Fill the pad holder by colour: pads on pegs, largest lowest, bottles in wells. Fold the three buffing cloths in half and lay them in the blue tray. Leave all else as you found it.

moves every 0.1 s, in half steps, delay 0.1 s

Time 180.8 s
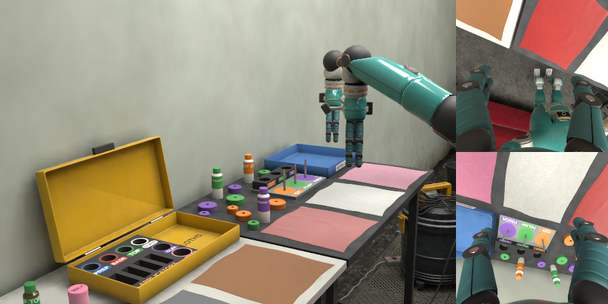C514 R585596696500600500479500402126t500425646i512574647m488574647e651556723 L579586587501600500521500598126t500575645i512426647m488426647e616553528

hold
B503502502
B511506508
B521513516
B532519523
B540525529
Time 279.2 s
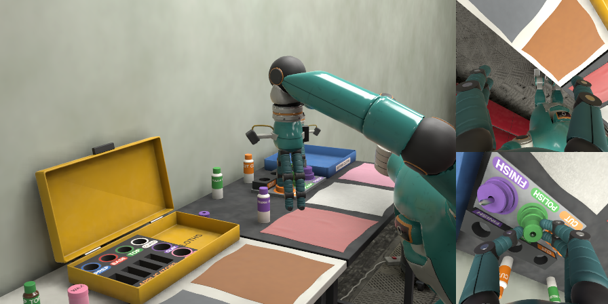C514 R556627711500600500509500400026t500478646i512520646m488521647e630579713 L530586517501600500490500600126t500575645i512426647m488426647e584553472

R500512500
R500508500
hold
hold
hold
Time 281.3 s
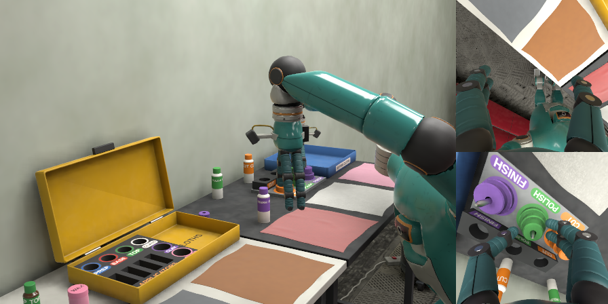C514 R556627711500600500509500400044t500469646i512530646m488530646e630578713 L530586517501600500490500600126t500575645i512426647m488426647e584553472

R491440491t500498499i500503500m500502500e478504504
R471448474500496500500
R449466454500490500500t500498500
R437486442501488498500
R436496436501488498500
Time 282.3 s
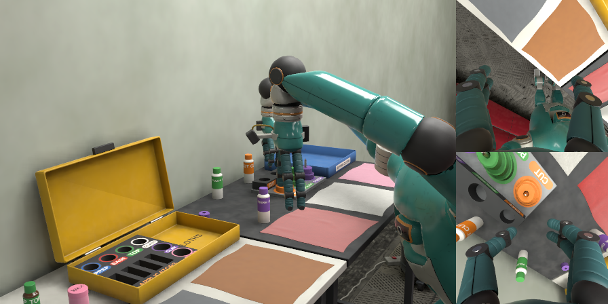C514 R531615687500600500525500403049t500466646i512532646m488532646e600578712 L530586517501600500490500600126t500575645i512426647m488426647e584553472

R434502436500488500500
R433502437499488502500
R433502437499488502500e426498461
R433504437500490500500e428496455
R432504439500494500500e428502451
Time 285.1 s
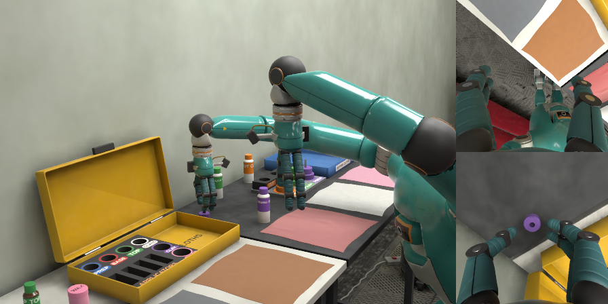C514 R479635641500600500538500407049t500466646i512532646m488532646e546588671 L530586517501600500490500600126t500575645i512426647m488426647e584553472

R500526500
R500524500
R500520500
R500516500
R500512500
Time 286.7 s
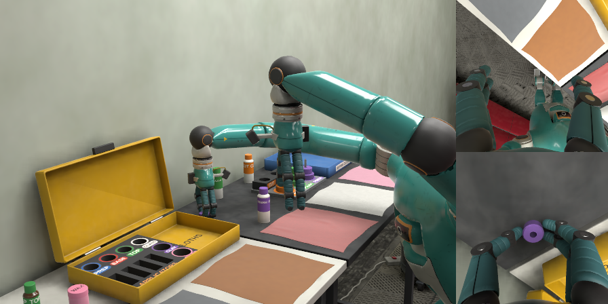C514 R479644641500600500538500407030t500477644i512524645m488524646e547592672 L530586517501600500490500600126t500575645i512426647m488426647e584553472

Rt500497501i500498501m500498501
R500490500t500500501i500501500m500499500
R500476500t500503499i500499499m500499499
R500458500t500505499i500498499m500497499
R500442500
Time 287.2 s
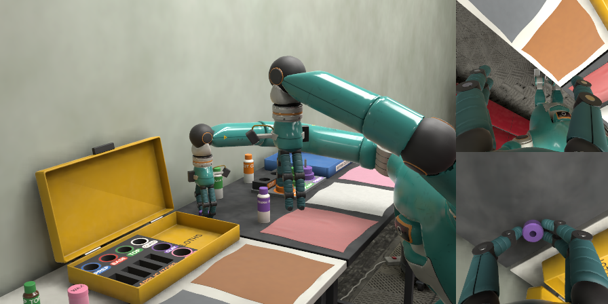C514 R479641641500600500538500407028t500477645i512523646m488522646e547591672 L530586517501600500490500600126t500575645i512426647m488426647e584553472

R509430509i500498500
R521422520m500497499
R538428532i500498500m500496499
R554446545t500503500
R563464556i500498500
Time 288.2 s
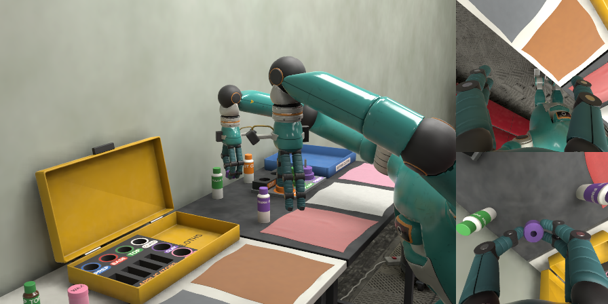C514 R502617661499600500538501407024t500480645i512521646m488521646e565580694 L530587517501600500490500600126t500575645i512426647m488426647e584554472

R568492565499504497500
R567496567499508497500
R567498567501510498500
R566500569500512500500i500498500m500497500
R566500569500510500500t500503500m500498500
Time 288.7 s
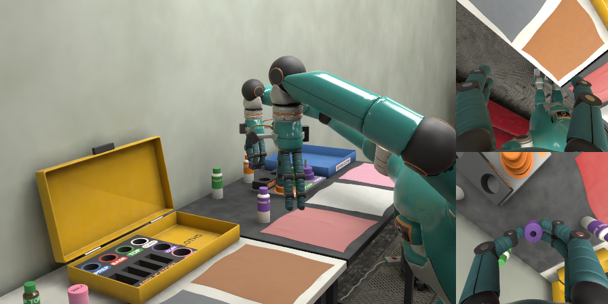C514 R521615679500600500533500406023t500480645i512520646m488520646e586579707 L530586517501600500490500600126t500575645i512426647m488426647e584554472

R566500569501510498500t500502500i500499500
R564500568501510498500t500501500m500499500
R566502569498510499500i500500499
R564502568500510500500t500500499m500499500
R564502568501510498500t500499500i500501500m500500499e571502506
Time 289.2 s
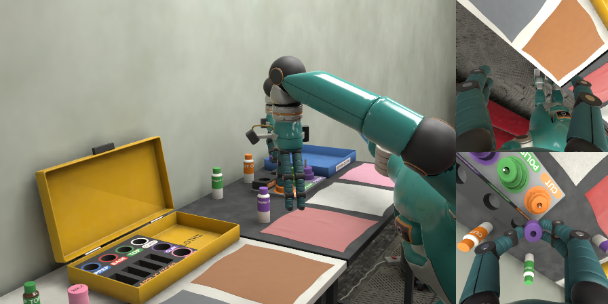C514 R538615697500600500524500403024t500480645i512520646m488521647e608578713 L530586517501600500490500600126t500575645i512426647m488426647e584554472

R560500564501508498500m500500499
R557500560500508500500t500502500i500500501m500499500
R553502556500508500500t500505499i500497500m500496500
R548500551500508500500t500506498i500496499m500496499
R546500547501508498500t500504499i500497499m500496499
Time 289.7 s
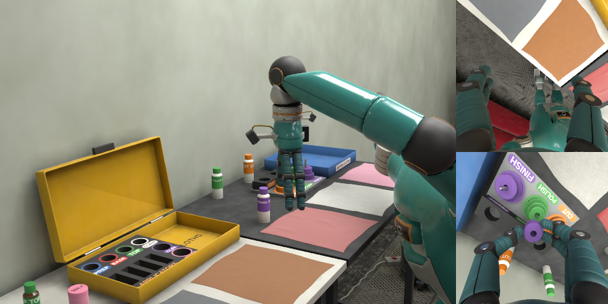C514 R554615714500600500516500401024t500480645i512521646m488521646e626578713 L530586517501600500490500600126t500575645i512426647m488426647e584553472

R541502543501506498500t500503499m500497499e533506496
R535502538501506498500t500502500i500499500m500498500
R530502533500506500500t500501500
R525508526i500500501
R516514517502502501500t500501500m500499500
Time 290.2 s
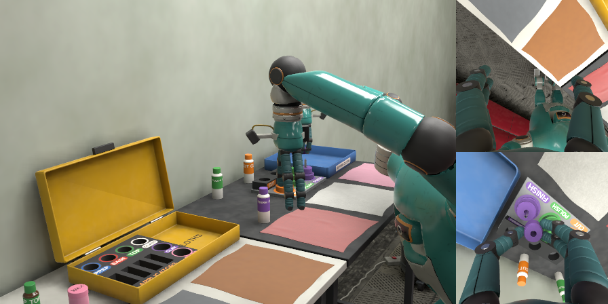C514 R565616725500600500510500400024t500480645i512520646m488521647e635578712 L530586517501600500490500600126t500575645i512426647m488426647e584553472

R511518510
R504518504i500500499
R500514500t500500499
R500506500
hold
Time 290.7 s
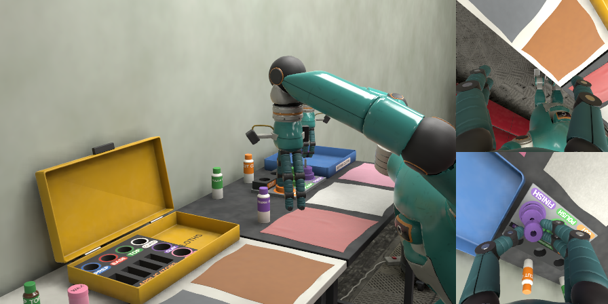C514 R567620728500600500509500400025t500479645i512521647m488521647e638579712 L530586517501600500490500600126t500575645i512426647m488426647e584553472

R500500500t500501500
hold
Rt500502500i500499500m500498499
hold
R499502502t500501500
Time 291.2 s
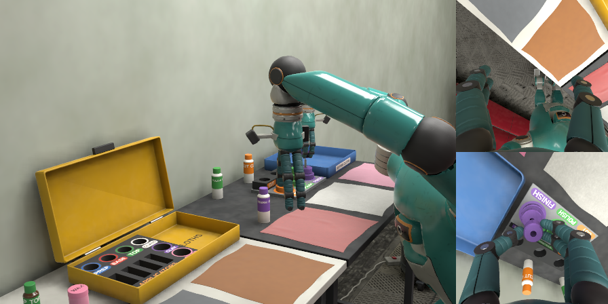C514 R568620728500600500509500400025t500479645i512521646m488521647e638579712 L530586517501600500490500600126t500575645i512426647m488426647e584553472

R497506501m500499500
R497510501
R499514502
R500516500i500501500
R500516500
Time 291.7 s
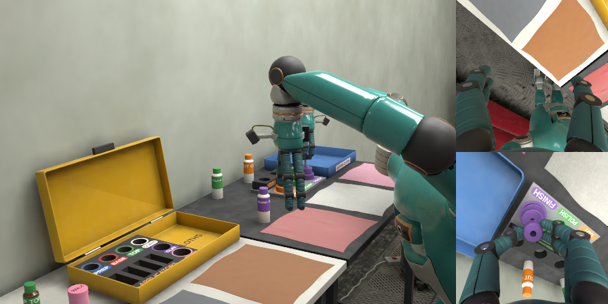C514 R567622728500600500509500400025t500479645i512521646m488521647e638579712 L530586517501600500490500600126t500575645i512426647m488426647e584553472

R500516500e499508502
R500518500i500499500
R500518500
R500518500
R500518500
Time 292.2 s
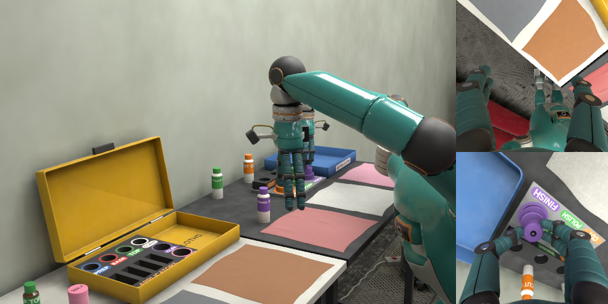C514 R567627728500600500509500400025t500479645i512521646m488521647e639580712 L530586517501600500490500600126t500575645i512426647m488426647e584553472

R500516500
R500510500
hold
hold
hold
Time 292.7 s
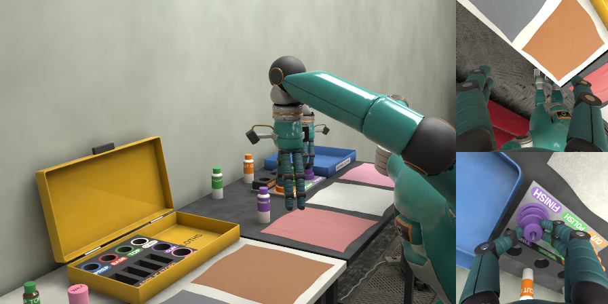C514 R567630728500600500509500400025t500479645i512521646m488521647e639580712 L530586517501600500490500600126t500575645i512426647m488426647e584553472

Rt500501500m500499500
Rt500499500m500499500
Rt500498500i500502500m500502500
Rt500497500i500503500m500503500
Rt500496500i500505500m500505500
Rt500492500i500509500m500509500
Rm500510500
Ri500505500
Ri500501500m500502500
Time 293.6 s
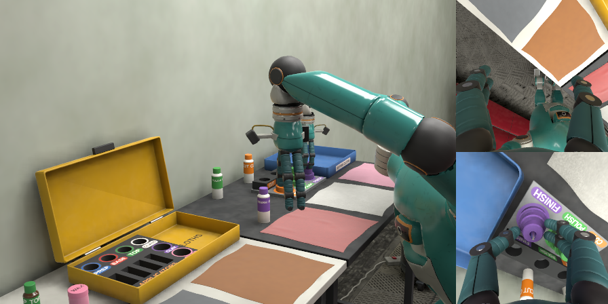C514 R567630728500600500509500400041t500471646i512529647m488529647e639580712 L530586517501600500490500600126t500575645i512426647m488426647e584553472

Rm500499500
Rm500498500
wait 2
R500486500
R500468500
R500452500e490498502
R498442495t500496500i500504500m500504500e487498503
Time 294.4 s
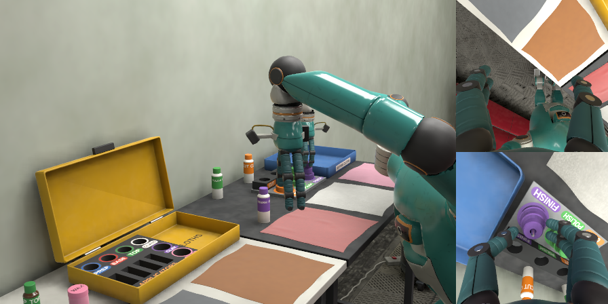C514 R567627728500600500509500400044t500469646i512530647m488530647e639579712 L530586517501600500490500600126t500575645i512426647m488426647e584553472

R488444474t500495500i500505500m500505500e482498504
R478454451499498502500
R469474433498496504500
R465490422498496504500
R463498417498498504500
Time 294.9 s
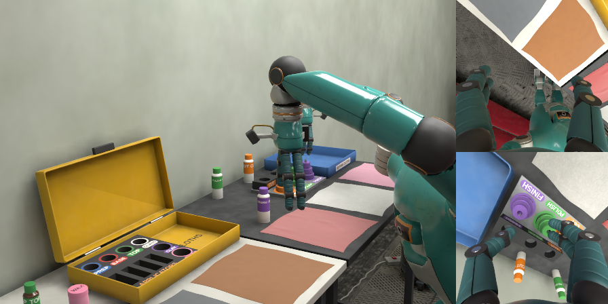C514 R563614719498600500510500401053t500465646i512535646m488535647e634578712 L530586517501600500490500600126t500575645i512426647m488426647e584553472

R463498417498498504500e468500506
R463498419497496505500e459502506
R463498419497496505500e457500505
R463498417498498504500e452496503
R463496417500498504500e445496502
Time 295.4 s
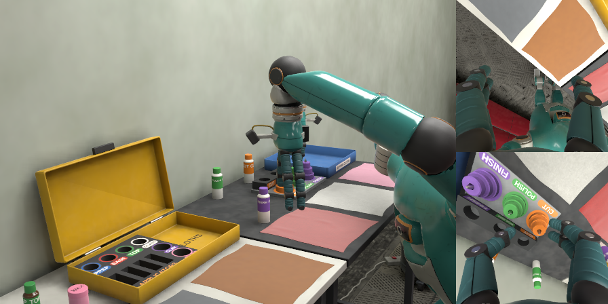C514 R553614696495600499513500401053t500464646i512535646m488535647e625578714 L530586517501600500490500600126t500575645i512426647m488426647e584553472

R463498417498496504500e442498500
R463498419497496505500e439496496
R463498419497498505500e431502495
R463496417497496505500
R463498417498496504500
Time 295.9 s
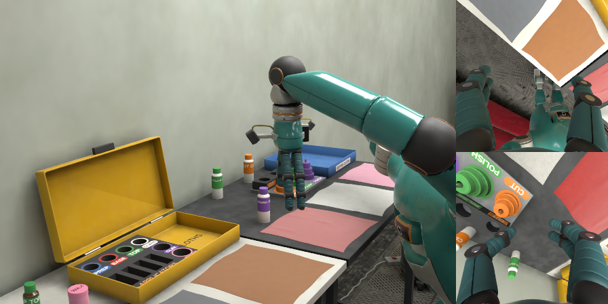C514 R543613674491600498515500401053t500464646i512535646m488535647e608577713 L530586517501600500490500600126t500575645i512426647m488426647e584553472

R463498417498498504500
R463498421500498504500
R466498425499496506500
R470498431
R471498436498498504500
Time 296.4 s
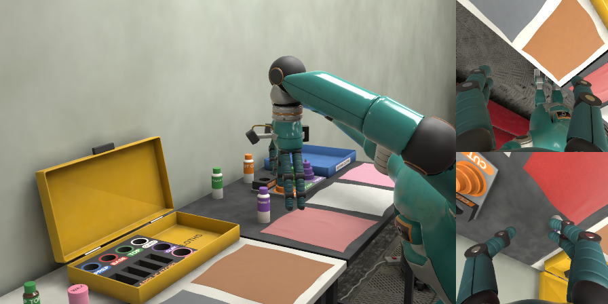C514 R533612652487599498519500402053t500464646i512535646m488535647e587577707 L530586517501600500490500600126t500575645i512426647m488426647e584553472

R473498442498498504500
R476498445498498504500
R479498453498498504500
R484502461
R488510471499498502500
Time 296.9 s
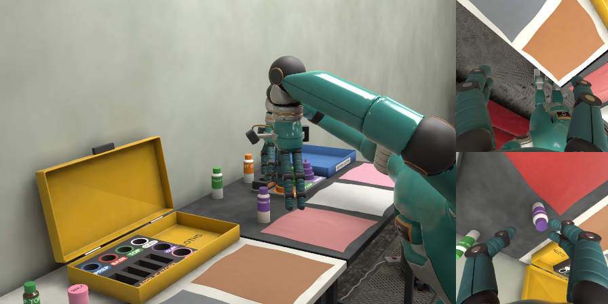C514 R526612637484599496520500402053t500464646i512535646m488535647e573578699 L530586517501600500490500600126t500575645i512426647m488426647e584553472

R492518480
R496520491
R499518497
R500510500
hold
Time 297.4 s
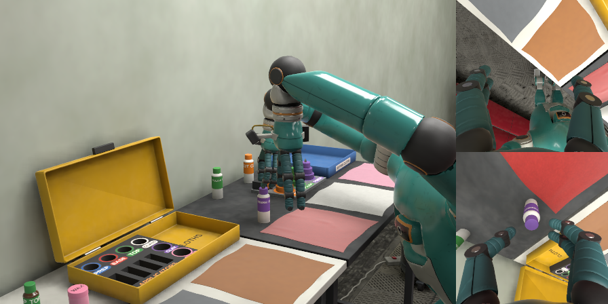C514 R524616632483599496521500402053t500464646i512535646m488535647e569579697 L530586517501600500491500600126t500575645i512426647m488426647e584553472

hold
R500512500
R500526500
R502536501
R502540501
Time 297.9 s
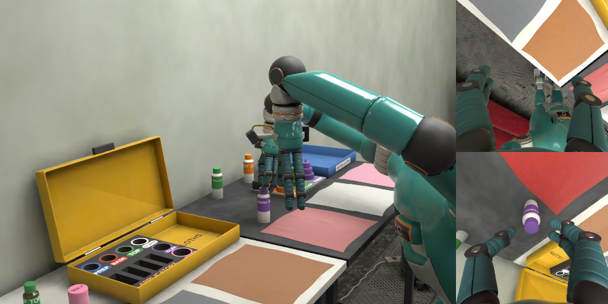C514 R524619632483599496521500402053t500464646i512535646m488535647e569580697 L530586517501600500490500600126t500575645i512426647m488426647e584553472

R502540501e506504505
R500536500
R500530500
R502526501
R502522501
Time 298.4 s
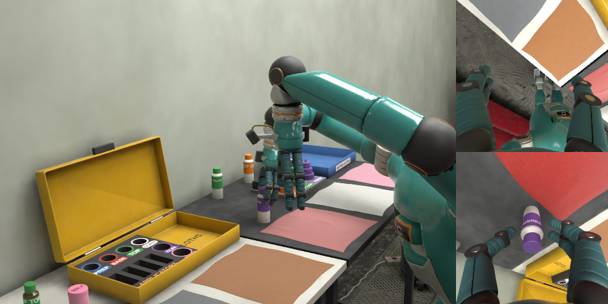C514 R524629632483599496521500402053t500464646i512535646m488535647e570582699 L530586517501600500490500600126t500575645i512426647m488426647e584553472

R500516500
R500508500
hold
hold
Rt500504500i500496500m500496500
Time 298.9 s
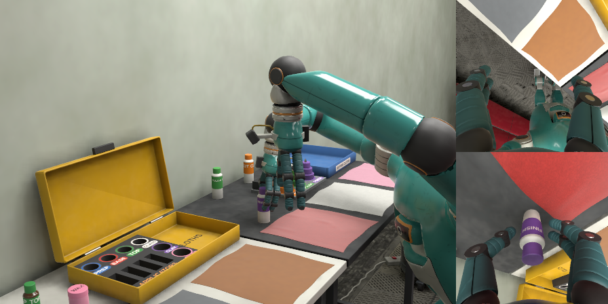C514 R525632632483599496521500402053t500465646i512535646m488535647e571583699 L530586517501600500490500600126t500575645i512426647m488426647e584553472

Rt500505500i500495500m500495500
Rt500505500i500495500m500495500
Rt500505500i500495500m500495500
Rt500505500i500495500m500495500
Rt500505500i500495500m500495500
Rt500505500i500495500m500495500
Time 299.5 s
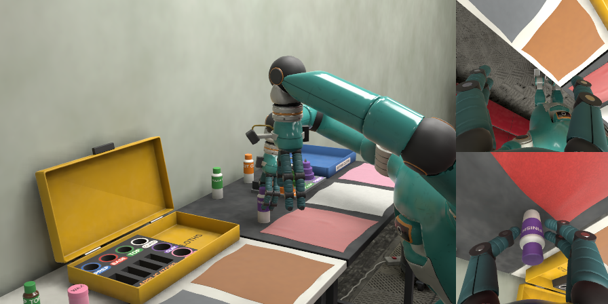C514 R525632632483599496521500402038t500472646i512527647m488527647e571583699 L530586517501600500490500600126t500575645i512426647m488426647e584553472

Rt500505500i500495500m500495500
Rt500505500i500495500m500495500
Rt500500499i500495500m500499500
Rt500499499i500495500
Ri500495500m500500499
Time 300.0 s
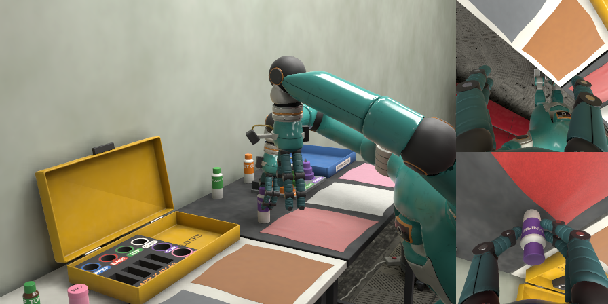C514 R525632632483599496521500402030t500475646i512521647m488524647e571583699 L530586517501600500490500600126t500575645i512426647m488426647e584553472

Rt500505499i500499499m500497499
Rt500511497i500497498m500493498
Rt500510498
Rt500509497i500495498m500492498
Rt500509497i500494498
Rm500491498
hold
R500498500t500510497i500493498
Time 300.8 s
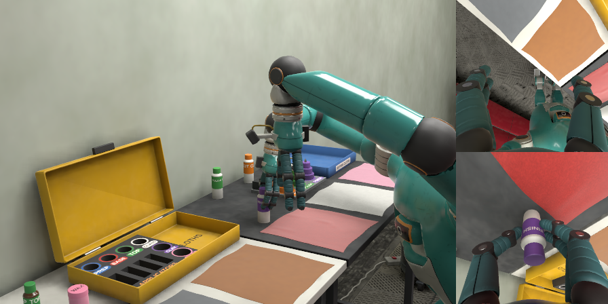C514 R525632632483599496521500402028t500477645i512520646m488523646e571583699 L530586517501600500490500600126t500575645i512426647m488426647e584553472

R500484500
R498468499m500490497
R498452504
R499440511t500511497i500492498m500489497
R497442532t500513496i500491498m500488497
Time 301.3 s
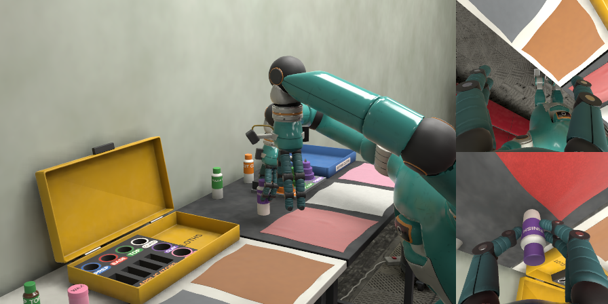C514 R525625633483599496521500402027t500477645i512519646m488523646e571581699 L530586517501600500490500600126t500575645i512426647m488426647e584553472

R494452553
R491472572
R491490580i500492497
R490500582
R491500580502500501500
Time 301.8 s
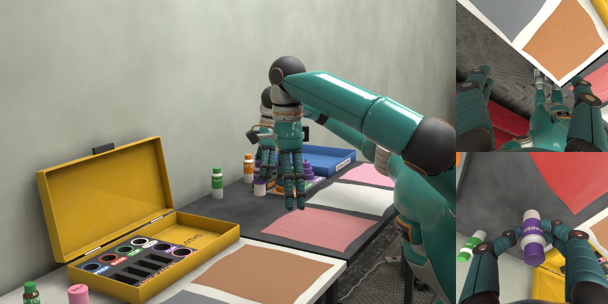C514 R523616650484599496521499402027t500477645i512519646m488523647e579579704 L530586517501600500490500600126t500575645i512426647m488426647e584553472

R490500582
R490500582
R492500583
R492500583
R499500582
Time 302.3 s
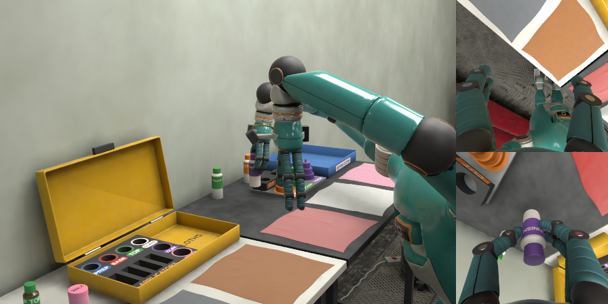C514 R520616672483599496521500402027t500477645i512519646m488523647e591579709 L530586517501600500490500600126t500575645i512426647m488426647e584553472

R506500581
R516500580
R526500578
R537500574
R540500572e554500509
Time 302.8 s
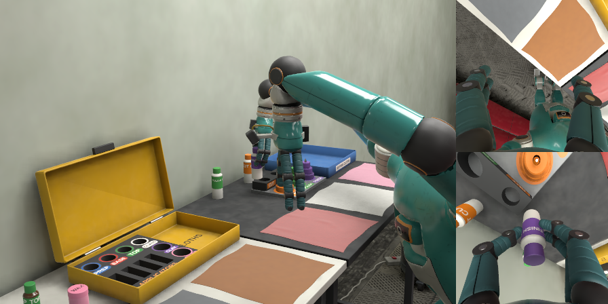C514 R524616694483599496521500402027t500477645i512519646m488523647e602577712 L530586517501600500490500600126t500575645i512426647m488426647e584553472

R543500571
R544500569
R546502570
R546500570
R543498566
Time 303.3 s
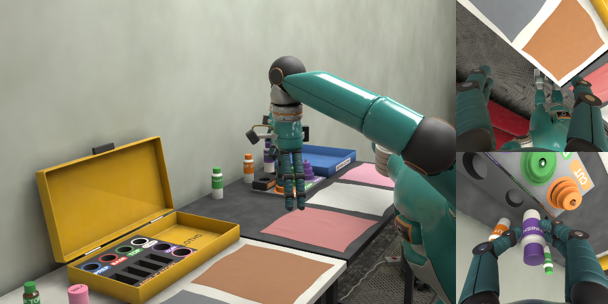C514 R536617713483598496521500402027t500477645i512519646m488523647e617577713 L530586517501600500490500600126t500575645i512426647m488426647e584553472

R540500563
R537500556
R534500553
R530500547e518506500
R528500543
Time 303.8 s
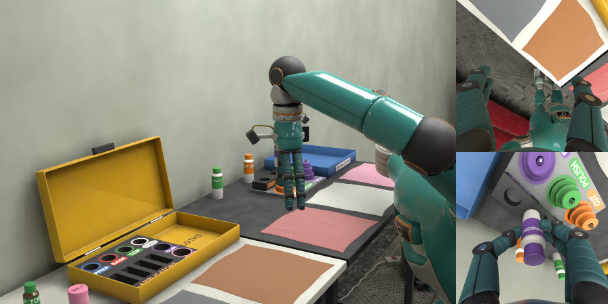C514 R546617728483598496521499402027t500477645i512519646m488523647e625576713 L530586517501600500490500600126t500575645i512426647m488426647e584553472

R523500538503500499500
R521500533
R516506526
R513512520
R506516510
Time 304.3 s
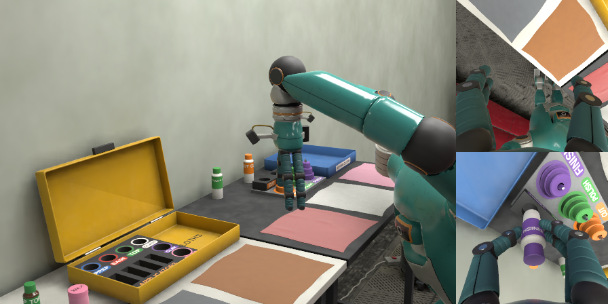C514 R551618737483599497521500402027t500477645i512519646m488523647e628576713 L530586517501600500490500600126t500575645i512426647m488426647e584553472

R503514504
R500508500
hold
hold
R501504498
R501506498
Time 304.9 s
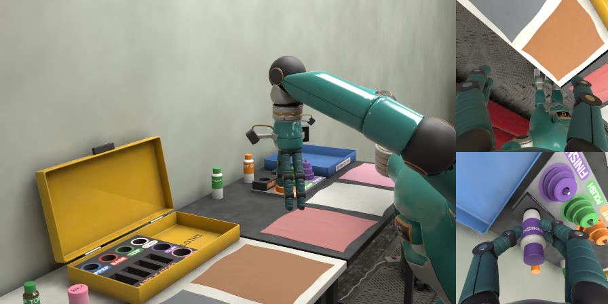C514 R552620738483599497521500402027t500477645i512519646m488523647e629576713 L530586517501600500490500600126t500575645i512426647m488426647e584553472

R501510498
R500510500t500512497m500488496
R500510500
R500512500
R500516500
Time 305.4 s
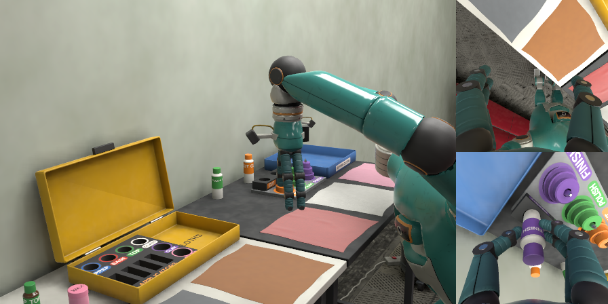C514 R552623738483599497521500402027t500477646i512519646m488523646e630576713 L530586517501600500490500600126t500575645i512426647m488426647e584553472

R500518500
R500518500e504508502
R502518501
R500514500
R500510500
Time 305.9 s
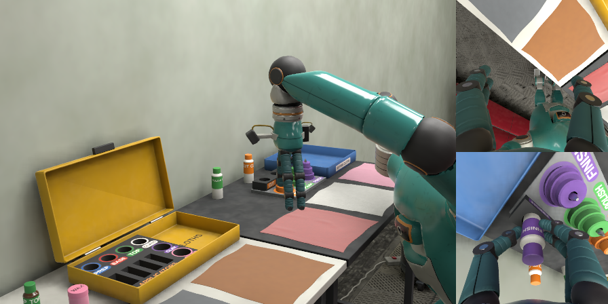C514 R552628738483599497521500402027t500477646i512519646m488523646e631578713 L530586517501600500490500600126t500575645i512426647m488426647e584553472

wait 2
R500504500
Ri500494498
R500504500498500499500t500510497i500495499m500491498
Rt500503499i500498500m500497499
Rt500499500i500501500m500501500
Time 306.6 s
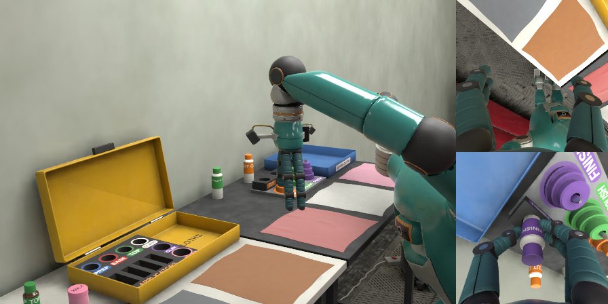C514 R552629738483599496521500402027t500476646i512519646m488522646e631578713 L530586517501600500490500600126t500575645i512426647m488426647e584553472

R500504500500500500500t500498500i500502500m500502500
Rt500497500i500503500m500503500
Rt500496500i500504500m500504500
Rt500491500i500511500m500509500
Rt500493500i500511500m500507500
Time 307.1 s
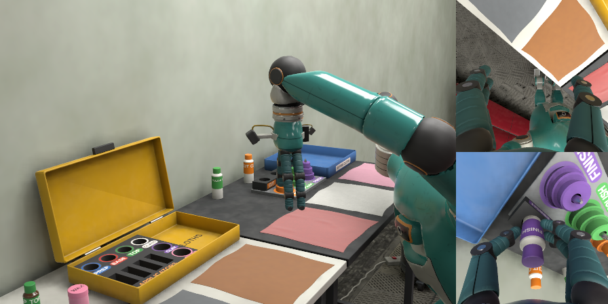C514 R552629738483599496521500402034t500472646i512522646m488526646e631578713 L530586517501600500490500600126t500575645i512426647m488426647e584553472

hold
hold
hold
hold
R500484500
R500466500
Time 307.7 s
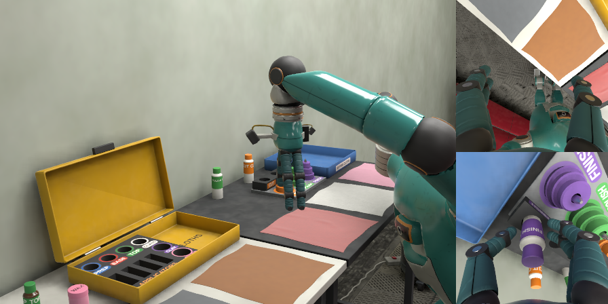C514 R552629738483599496521500402050t500466646i512533646m488533646e631578713 L530586517501600500490500600126t500575645i512426647m488426647e584553472

R500448500
R499438497t500498499i500502500m500502500
R490430493e479498503
R479434483500502500500t500499500
R460458469500506500500
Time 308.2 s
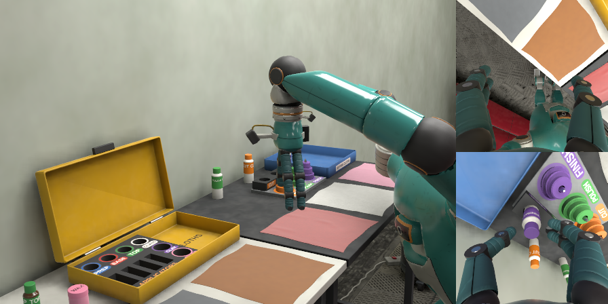C514 R551615737483598496521500402052t500464645i512534646m488534646e628576713 L530586517501600500490500600126t500575645i512426647m488426647e584553472

R440484454500508500500
R432500448500510500500
R433502446500510500500
R433502446500510500500
R433504446500508500500
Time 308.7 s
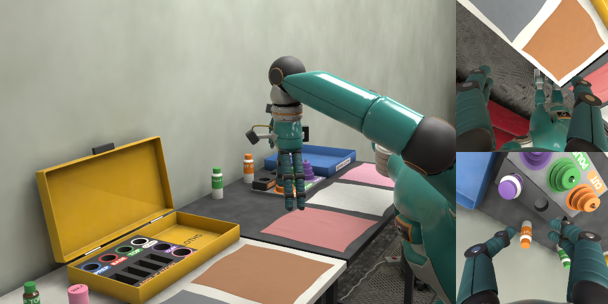C514 R537610726483598498514500401053t500464646i512534646m488534646e616575713 L530586517501600500490500600126t500575645i512426647m488426647e584553472

R432504448500508500500
R432502448500510500500
R433502446499510502500
R435504447499508502500
R435504447500508500500
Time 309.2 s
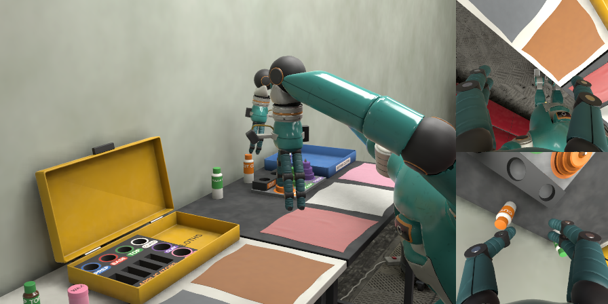C514 R518610711483599499505500400053t500464646i512534646m488534646e598578711 L530586517501600500490500600126t500575645i512426647m488426647e584553472

R434502449500508500500
R437502451500508500500
R443502453500508500500e443502471
R447502458499508502500e447498471
R450500461501508503500
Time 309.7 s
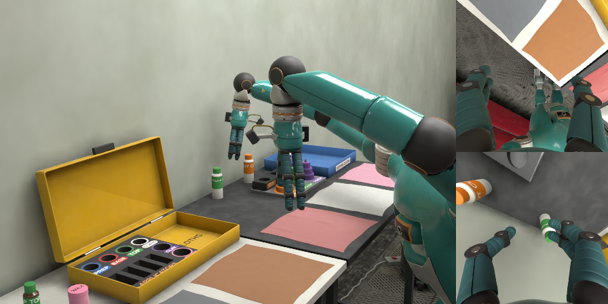C514 R501611698484599500497500400053t500464646i512534646m488534646e580581705 L530586517501600500490500600126t500575645i512426647m488426647e584553472

R458504468500506500500
R462504472500506500500
R472512479
R483518485
R490520493
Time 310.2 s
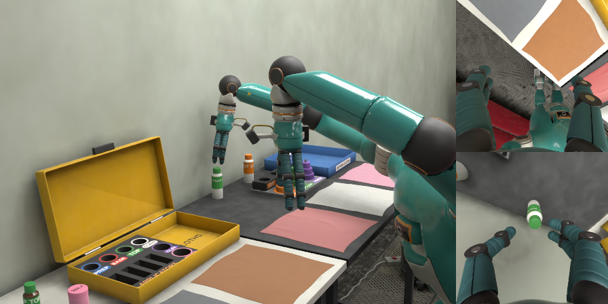C514 R490612689483599501492500400053t500464646i512534646m488534646e569582698 L530586517501600500490500600126t500575645i512426647m488426647e584553472

R496518498
R500512500
hold
hold
hold
